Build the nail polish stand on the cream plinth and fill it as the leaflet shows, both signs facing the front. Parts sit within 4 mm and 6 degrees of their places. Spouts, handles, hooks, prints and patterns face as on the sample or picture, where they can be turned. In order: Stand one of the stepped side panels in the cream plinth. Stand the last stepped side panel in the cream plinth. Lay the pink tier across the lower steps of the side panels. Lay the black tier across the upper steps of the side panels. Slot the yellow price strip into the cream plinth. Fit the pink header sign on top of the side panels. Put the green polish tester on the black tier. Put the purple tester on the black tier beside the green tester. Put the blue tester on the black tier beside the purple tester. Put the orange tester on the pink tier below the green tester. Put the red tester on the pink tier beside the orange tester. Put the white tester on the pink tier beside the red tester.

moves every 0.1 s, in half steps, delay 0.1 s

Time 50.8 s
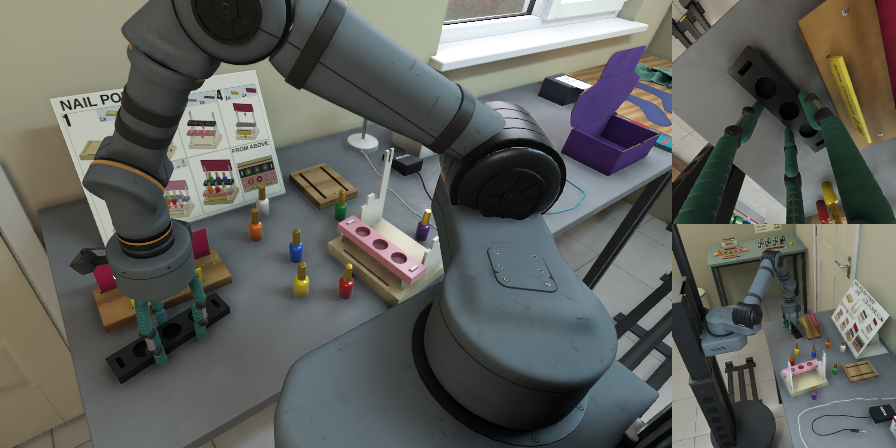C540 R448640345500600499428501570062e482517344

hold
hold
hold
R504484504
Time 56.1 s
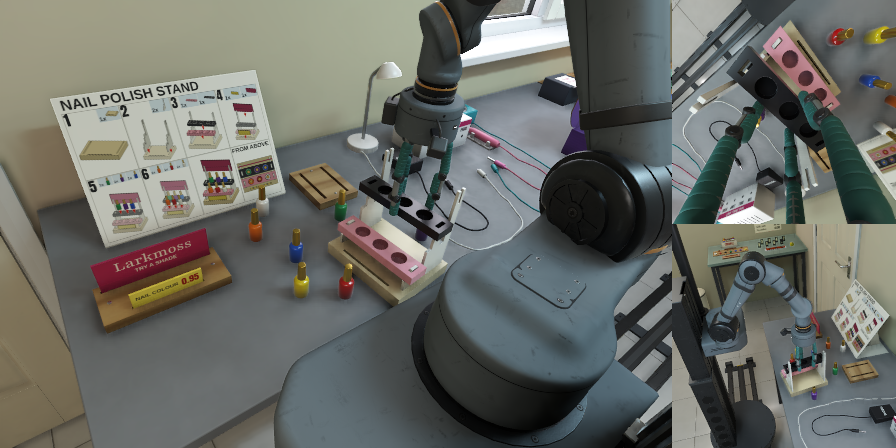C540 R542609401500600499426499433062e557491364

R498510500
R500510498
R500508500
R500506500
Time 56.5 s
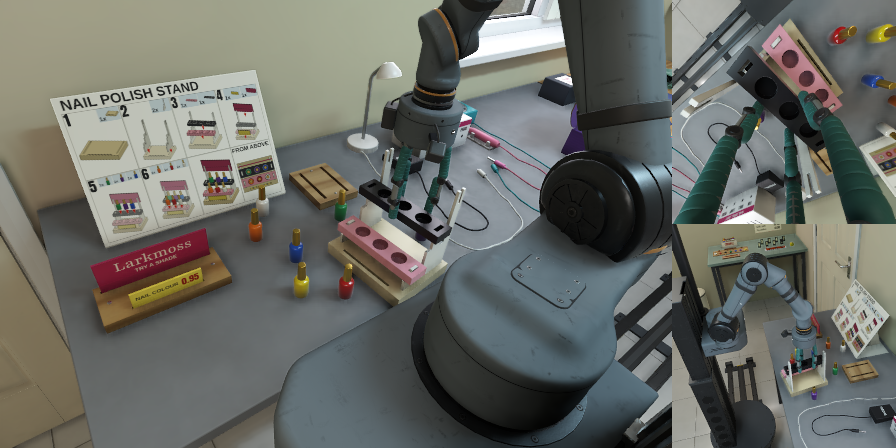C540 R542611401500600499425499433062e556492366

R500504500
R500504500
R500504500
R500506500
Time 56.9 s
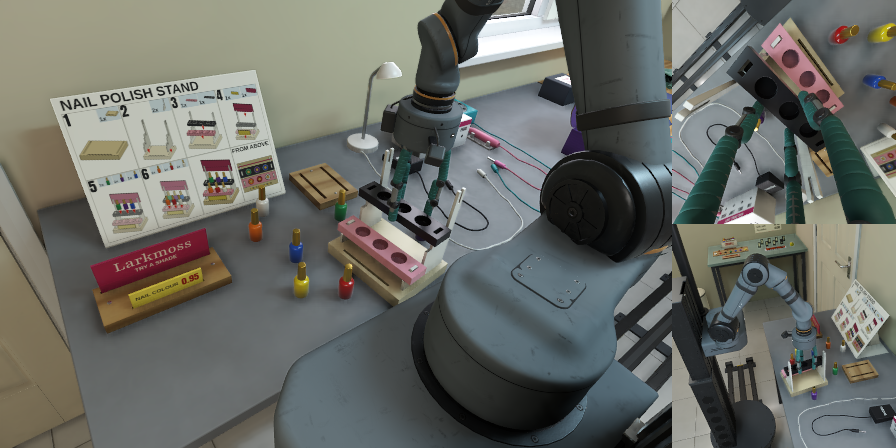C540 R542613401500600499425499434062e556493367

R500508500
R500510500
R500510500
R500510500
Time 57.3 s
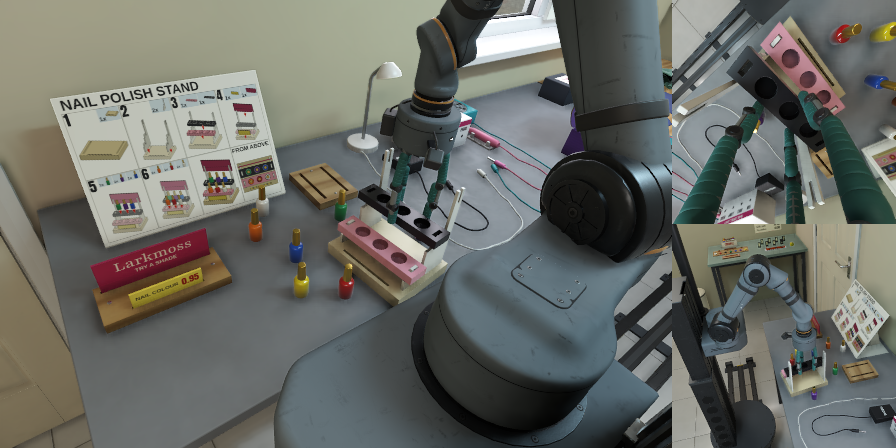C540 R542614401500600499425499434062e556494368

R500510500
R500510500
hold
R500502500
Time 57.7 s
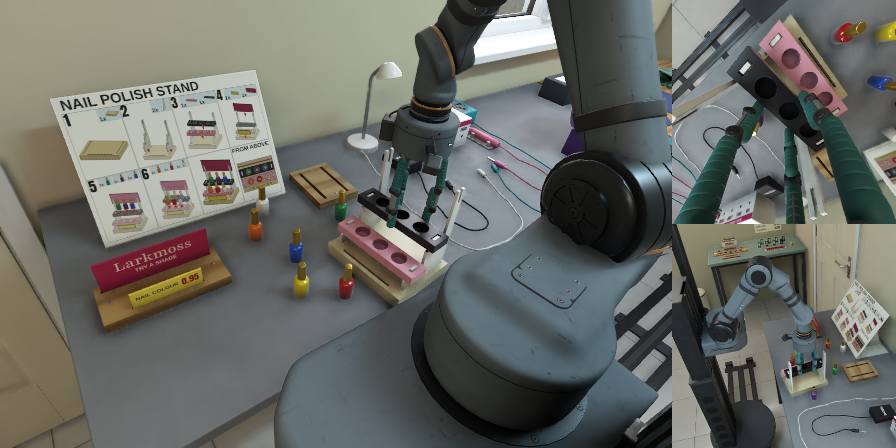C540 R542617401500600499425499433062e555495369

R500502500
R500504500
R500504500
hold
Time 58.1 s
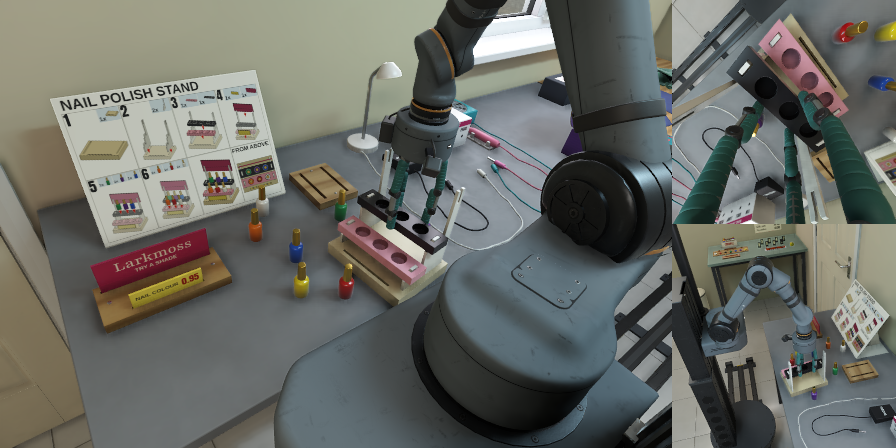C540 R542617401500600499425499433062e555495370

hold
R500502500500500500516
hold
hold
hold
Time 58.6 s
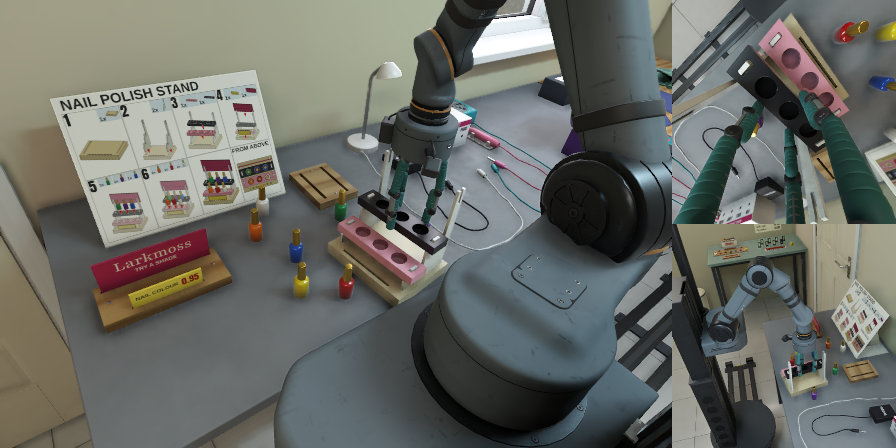C540 R542618401500600499425499433065e555495370

hold
hold
R500494500
R500480500
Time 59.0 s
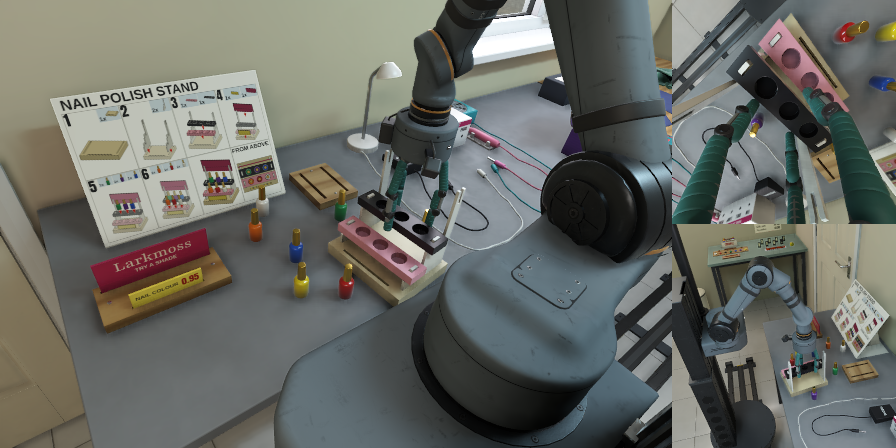C540 R542618401500600499425499433078e555495370

R498468498
R494468498
R481474492500500500494
R457482486500498500500
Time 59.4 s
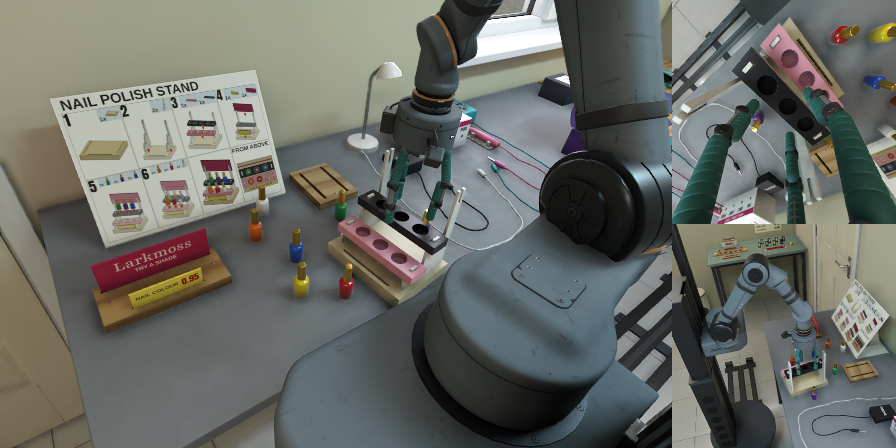C540 R542612401500600499425499434078e556492366

R439490479500492500500
R437496479500478500500
R441498479500466500500
R439500479500462500500
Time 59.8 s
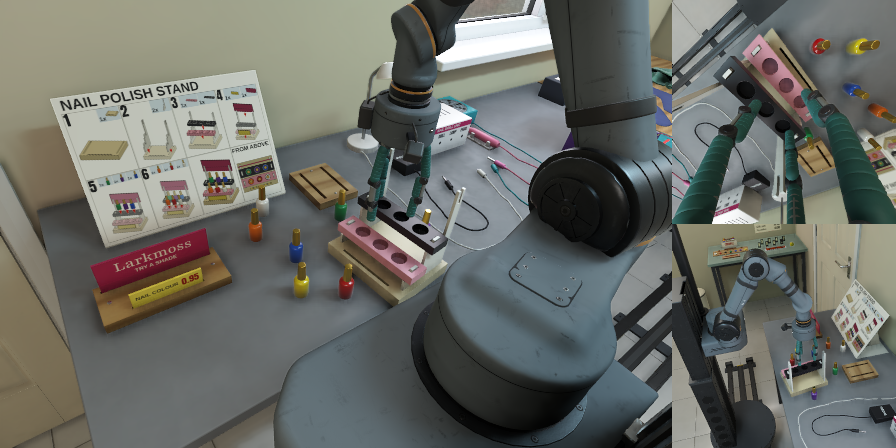C540 R531609397500600499431499428072e550490364

R430502476500462502500
R422504474500462502500
R416506471500462500500e450512494
R412506469500464500500
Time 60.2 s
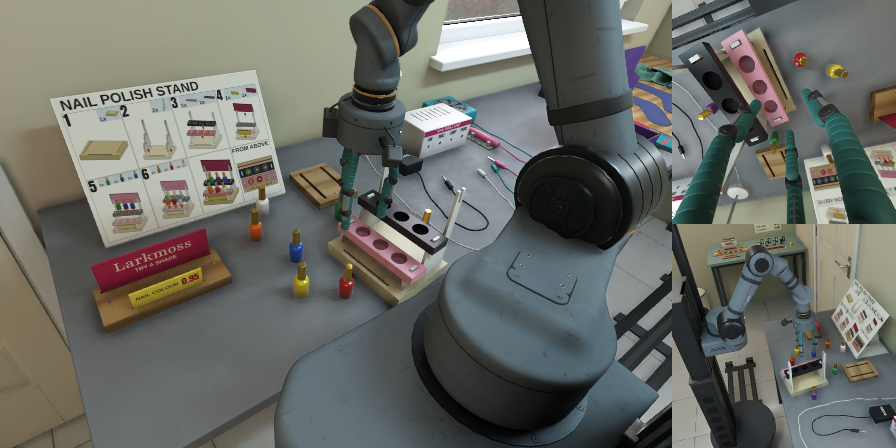C540 R516610392500600499454499411072e541491363

R410506469500464502500
R406506468500462502500
R406506468500462500500
R406506468500464500500
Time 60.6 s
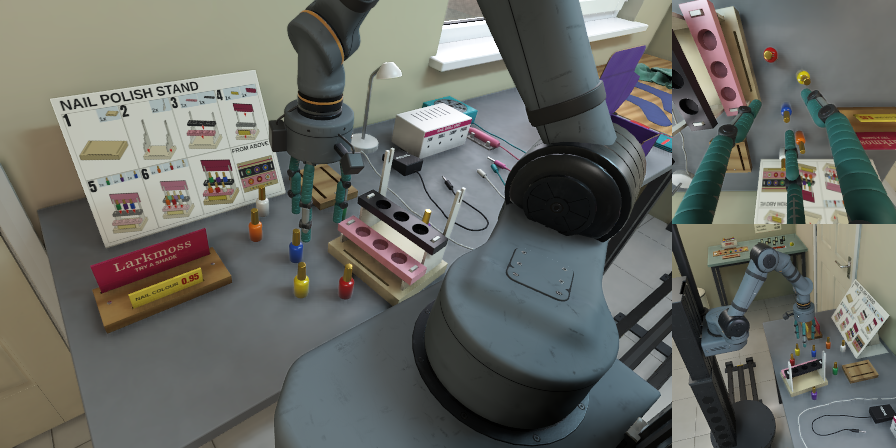C540 R497611386500600500480500402072e528493361

R406506468500464502500
R408508467500462502500
R410508469500462502500
R412506469500464502500
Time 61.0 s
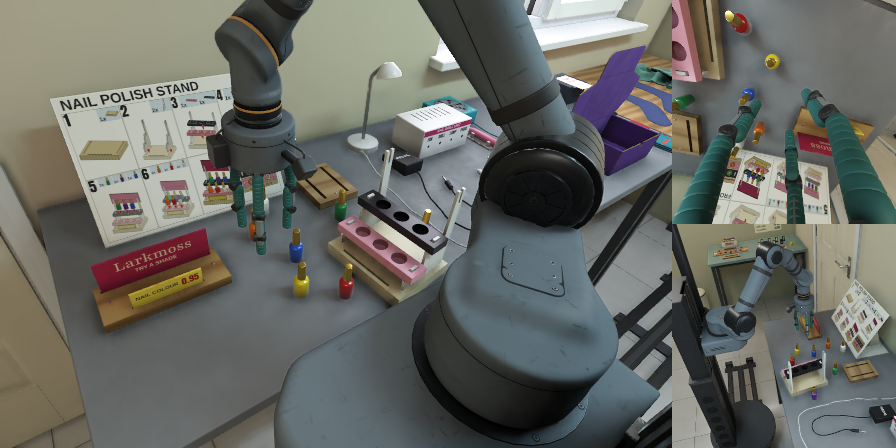C540 R476613379501600500509500400072e513496360

R418506471500464502500
R424508474500462502500
R430508478502462502500
R439508481502464502500
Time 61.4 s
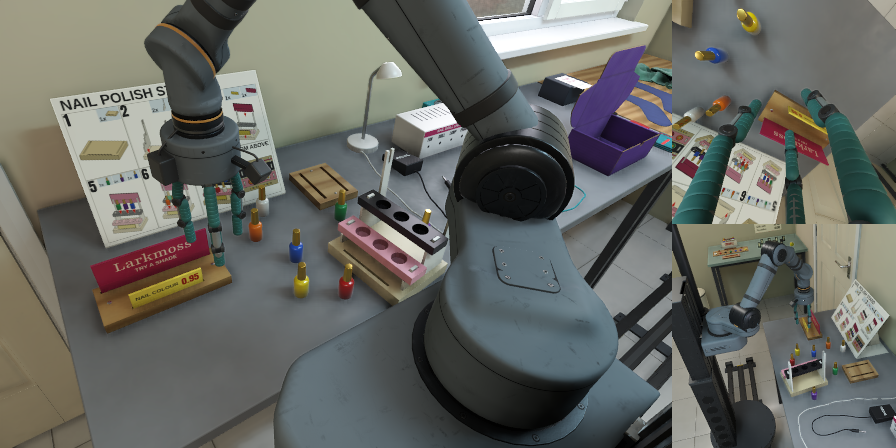C540 R459614372500600499536499407072e500501358

R441510479500468502500
R439514479500480500500
R441518481500492500500e459532491
R459522487e472528494
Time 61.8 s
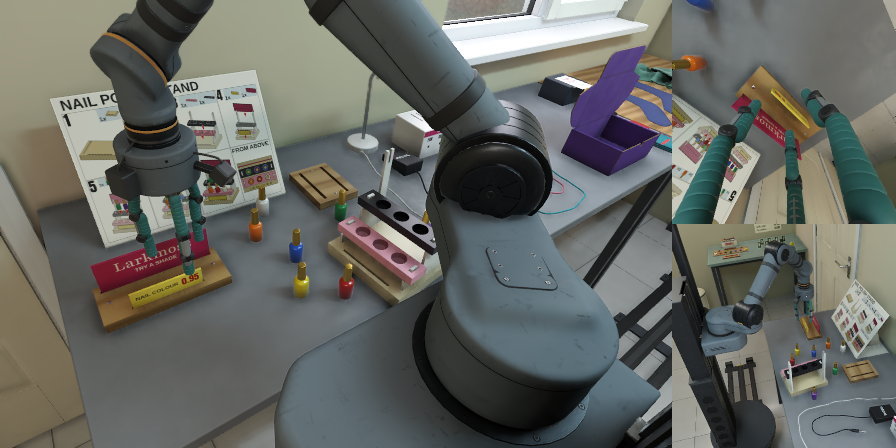C540 R445617368500600500556500417072e489505356

R481520492
hold
hold
R500500500
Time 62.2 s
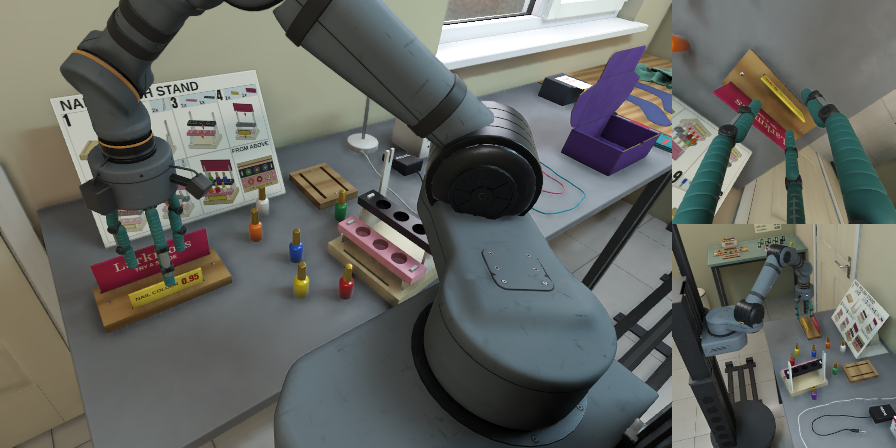C540 R439620366500600500557499418072e484510355

hold
R500506500500498500463
R500520502
R500534502502500500500
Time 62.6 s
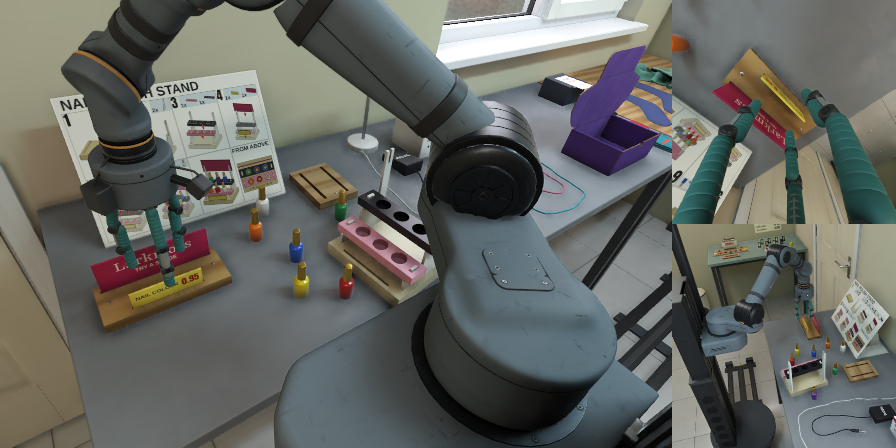C540 R439621366500600500557500418072e485510355

R500538502
R500534500
R500520500
R500510500
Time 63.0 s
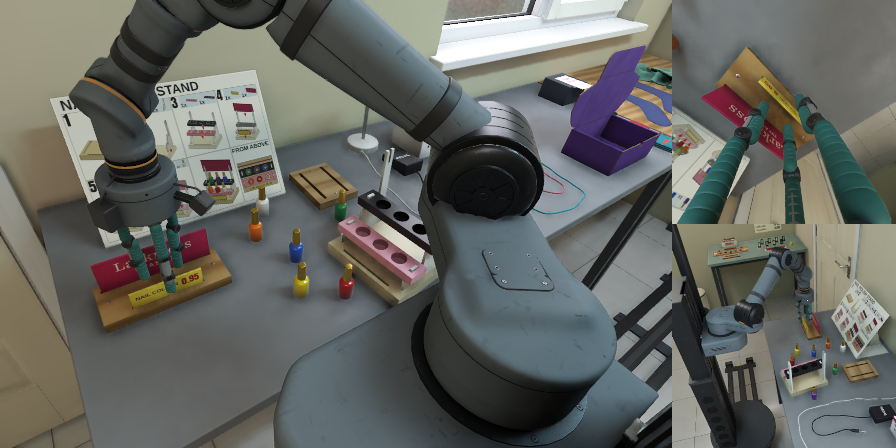C540 R439628366500600500557500418043e482514355

hold
hold
R500500500500500500466
hold
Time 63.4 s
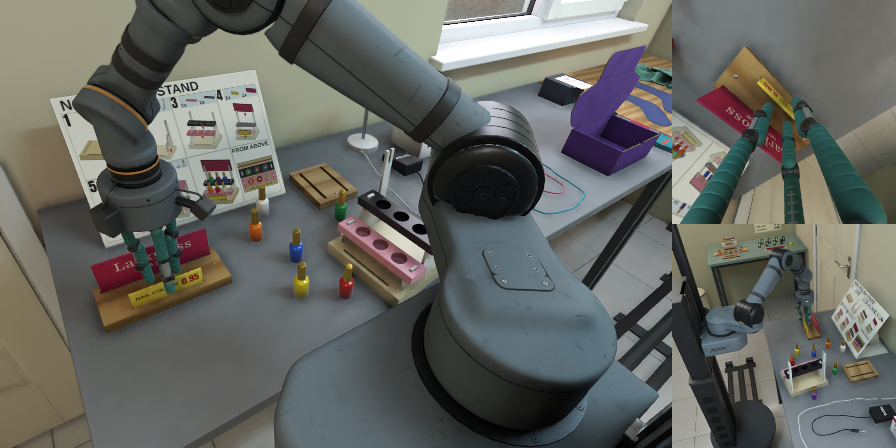C540 R439630366500600500557500418035e482515355

hold
hold
hold
hold
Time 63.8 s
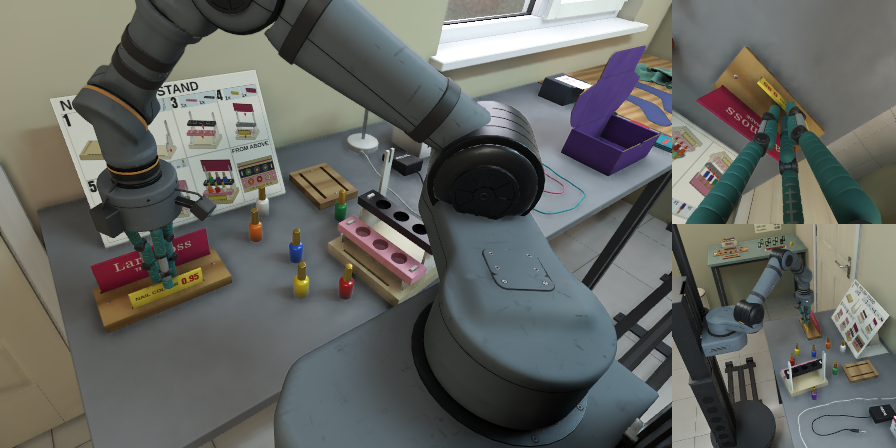C540 R439630366500600500557500418011e482515355

hold
hold
hold
hold
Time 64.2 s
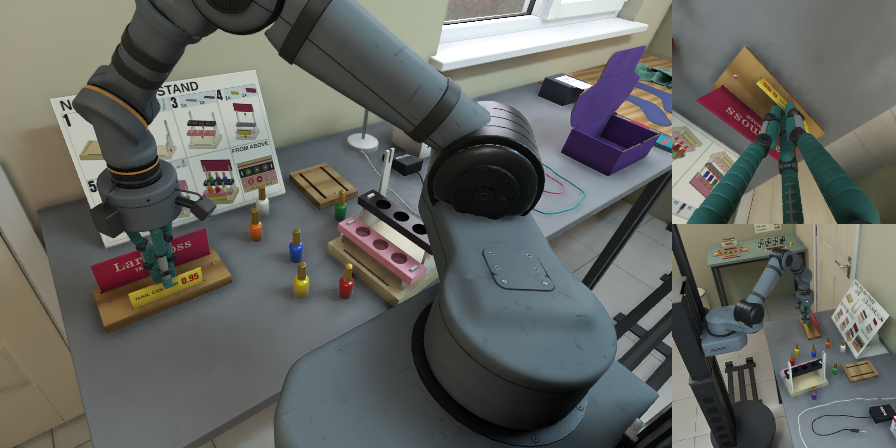C540 R439630366500600500557500418009e481515355

hold
hold
R500482500
R502464500
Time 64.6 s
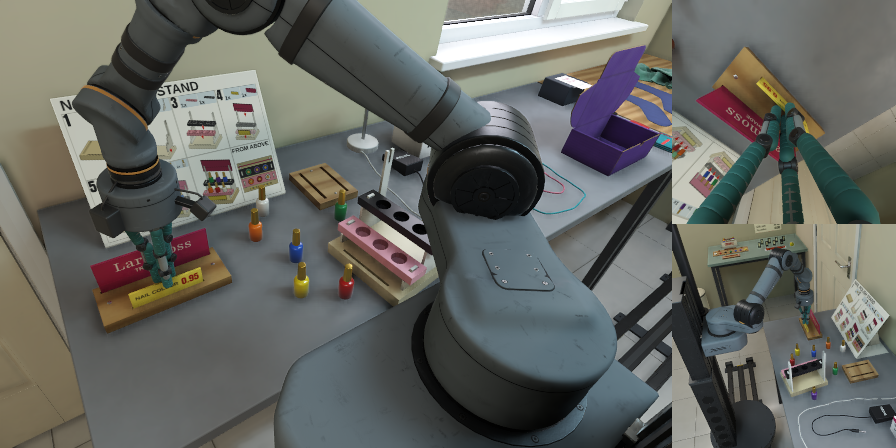C540 R439629366500600500557500418009e482515355

R510444501
R524432504
R543434510500504500500
R559446513500512500500
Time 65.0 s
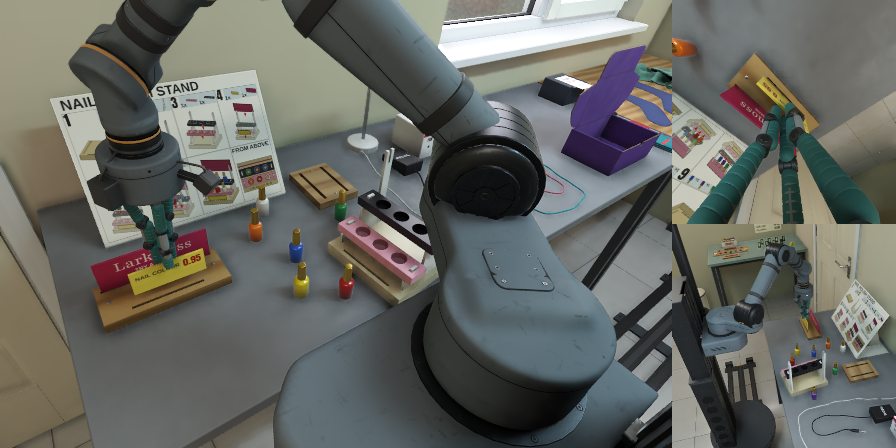C540 R443617367499600501557501418009e487507354

R559462513500524498500
R551474512500532498500
R549484512500536498500
R555486512500538498500
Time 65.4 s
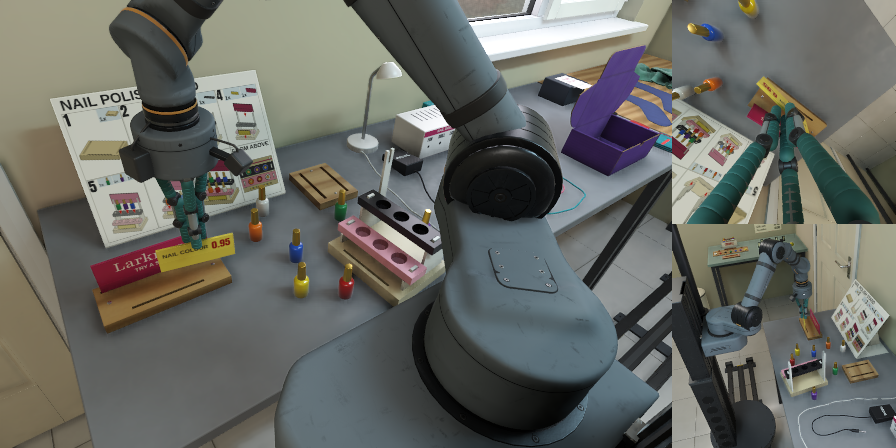C540 R455609370499600501540502408009e499499355

R561486515500538498500
R565488515500538500500
R569492516500538500500
R575494518500538498500
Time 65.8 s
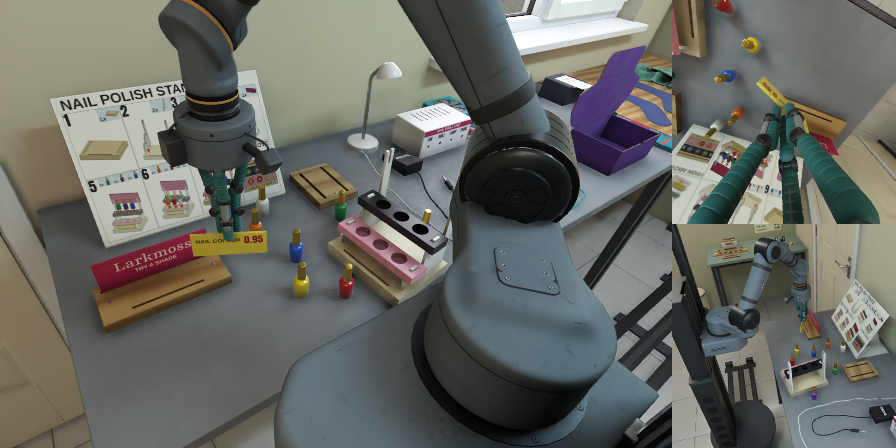C540 R468606373500600502513502401009e509494355

R577494518500536498500
R577494518502536498500
R579494518502538498500
R577496518500538498500e556492499
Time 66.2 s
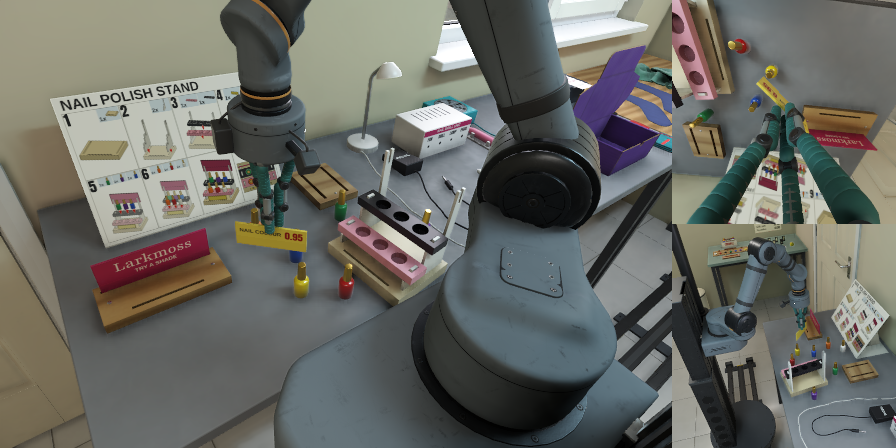C540 R485605377501600503485503401009e521491355

R575496516500538498500
R571498516500538500500
R565500515502536500500
R563504515502536498500
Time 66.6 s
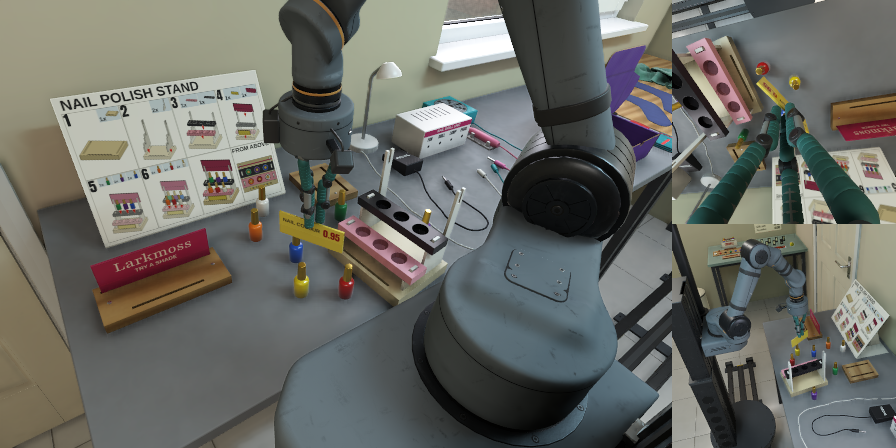C540 R501604380502600503457503410009e533488354

R557506515502538498500
R553510514500538498500
R551514512500534498500
R553522512502530498500
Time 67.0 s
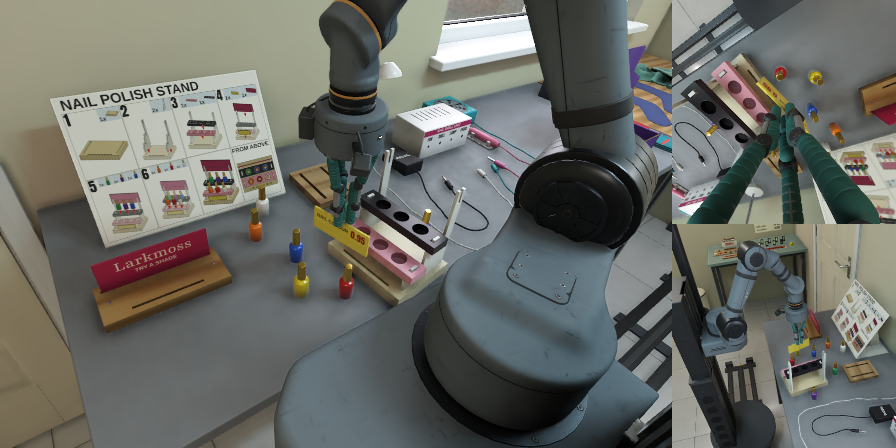C540 R513606383504600503434504425009e540488355

R553538512502518500500
R551552512
R533554509
R514544505
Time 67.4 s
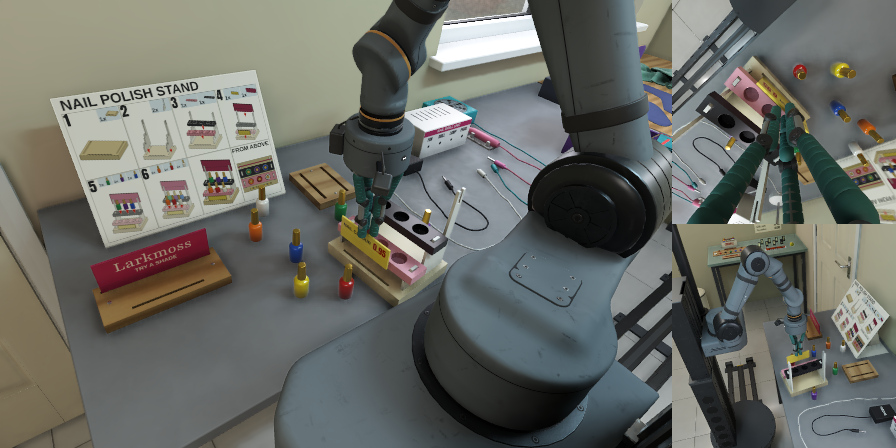C540 R524615386504600503426505433009e543490359

R502528500
R500514500
hold
R500502500
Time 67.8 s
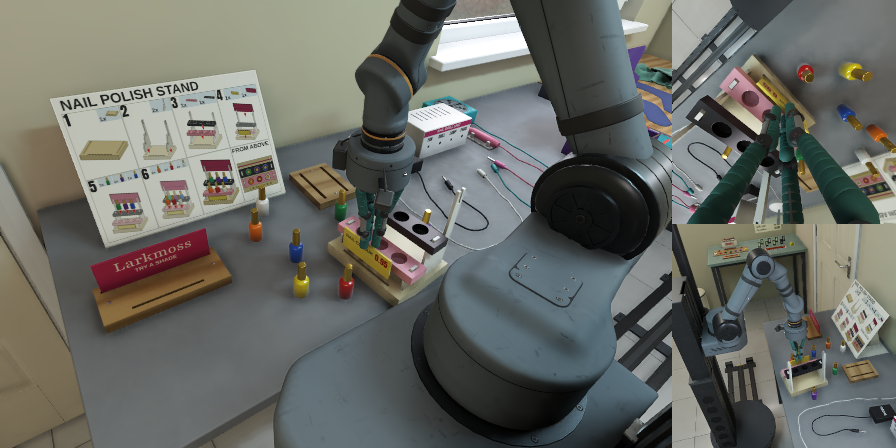C540 R525621386504600503426505433009e540494362

hold
hold
hold
hold
R500504498502500496500
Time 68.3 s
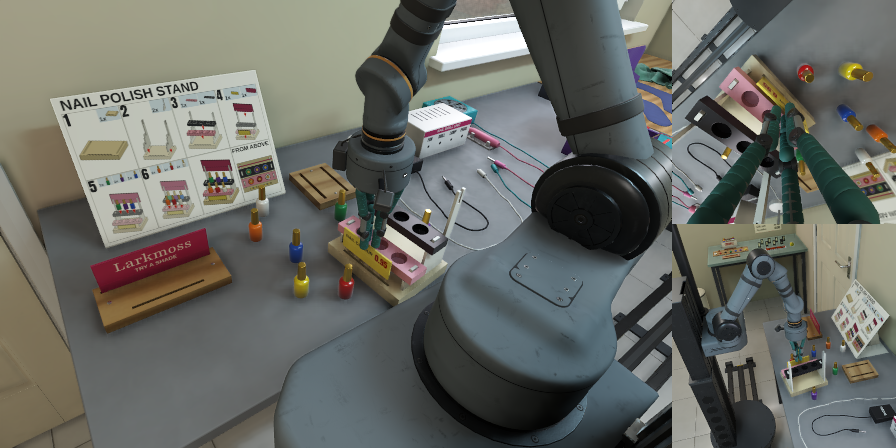C540 R525621386504600503426505433009e540494362

R500508496504502494500
R500510496
R502510498502500498500
R502510500
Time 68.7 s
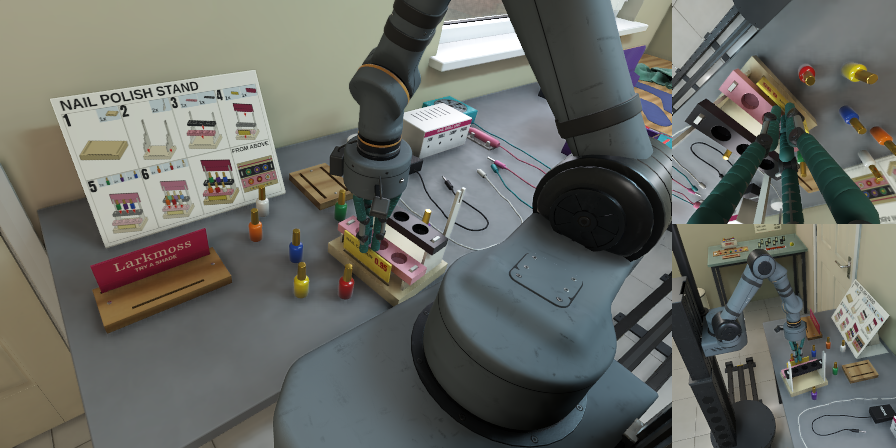C540 R525622385507600505426508433009e538495362

R500510502
R500508500
R500506500
R500506500
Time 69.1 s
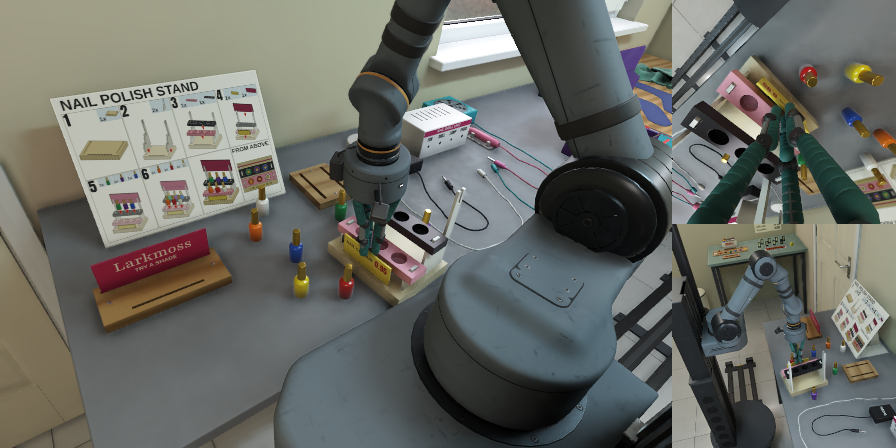C540 R525624385507600505426509433009e537497363

hold
R500502502
R500502500
hold
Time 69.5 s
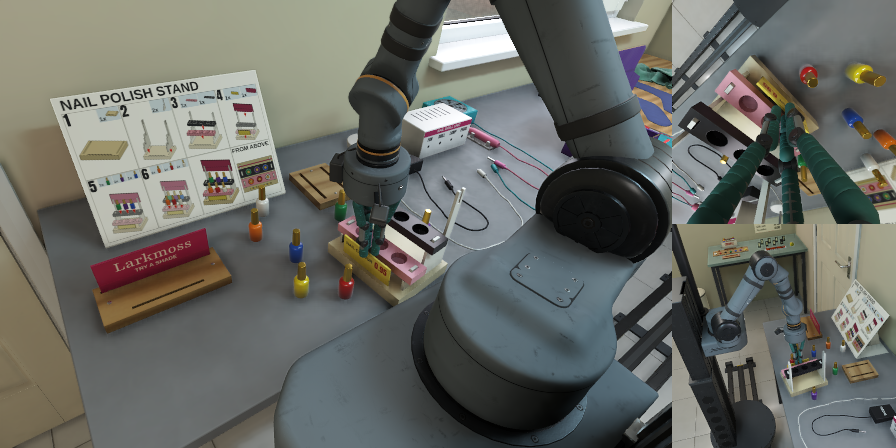C540 R525625385507600506426509433009e537497363

hold
hold
R500500500498500500510
R500500500498500500506
R498500500500500500500
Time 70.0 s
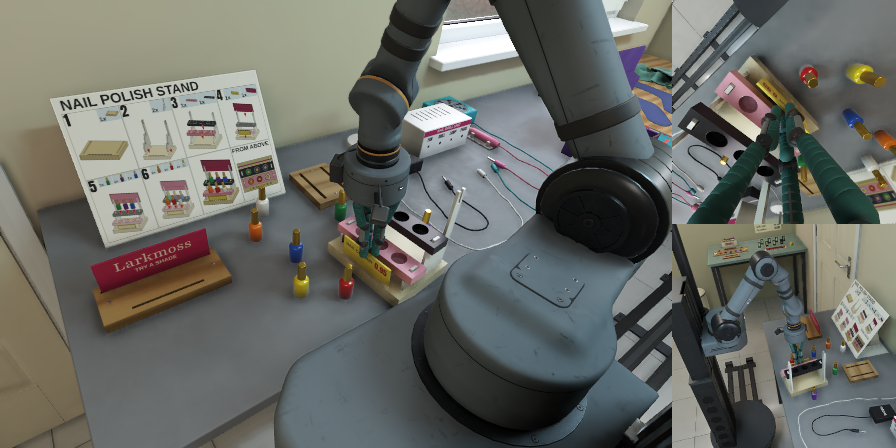C540 R525625385507600505426508433009e537497364

hold
R500498500
R500494500
R500490500500500500507
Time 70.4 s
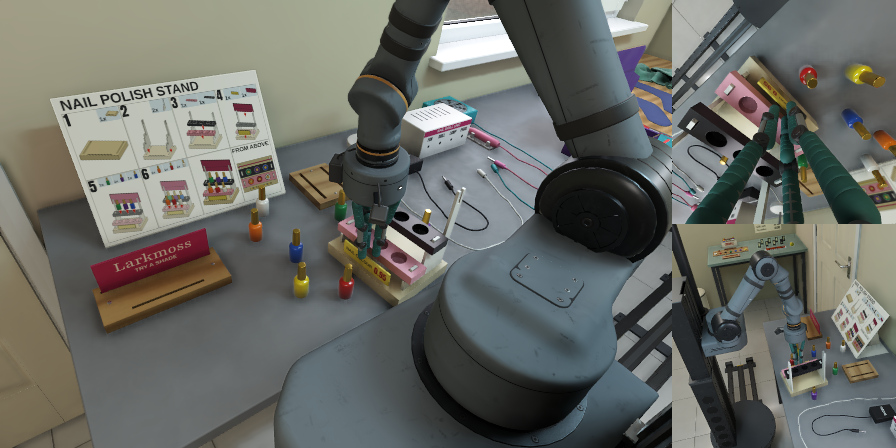C540 R525625385507600505426509433015e537497363

R500486500
R500486500
hold
hold
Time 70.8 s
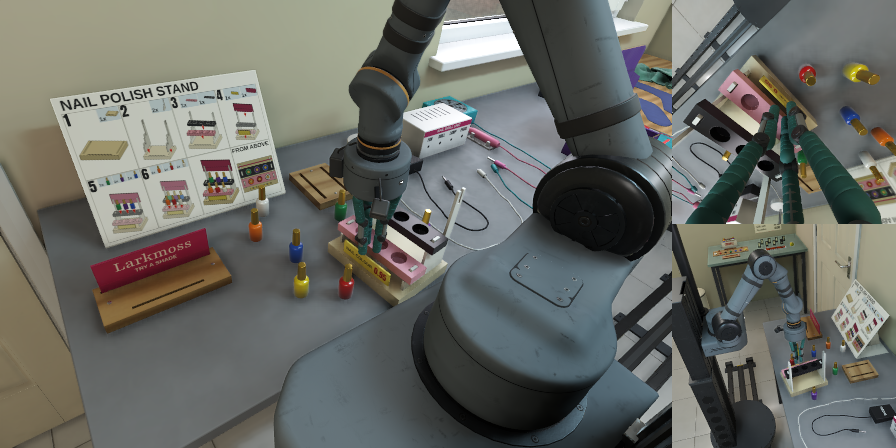C540 R525623385507600505426509433015e538495362

hold
R500500500
hold
hold
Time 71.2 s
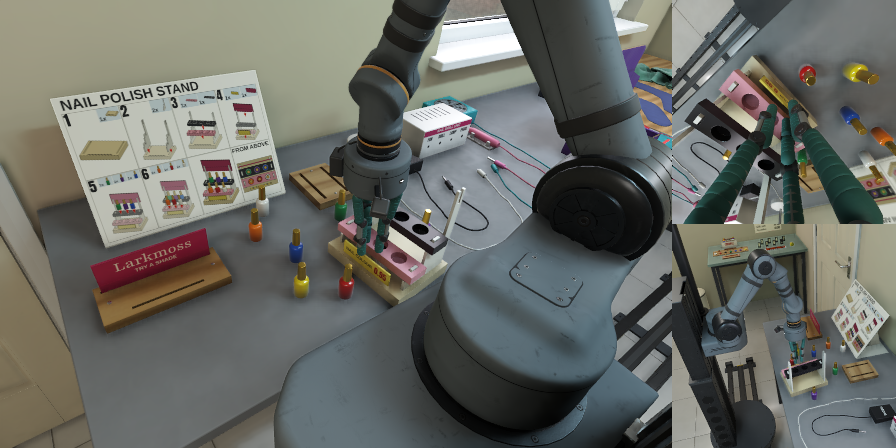C540 R525622385507600505426509433022e538495362

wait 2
R488490499
R474480498500498500540
R456478496500496500540
R442482495500490500540
